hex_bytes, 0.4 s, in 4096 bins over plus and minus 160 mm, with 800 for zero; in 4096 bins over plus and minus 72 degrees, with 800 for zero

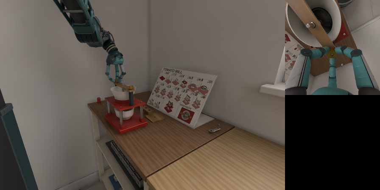R -153 188 835, 0 100 0, -88 0 48, 19, tips 0 -18 150, 14 8 149, -17 10 150. Base. Camera 420, 0 32 95, 100 1 0

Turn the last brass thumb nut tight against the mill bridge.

7F97FE800800800800EE68006778FE9C190199B60D9269C1800800800
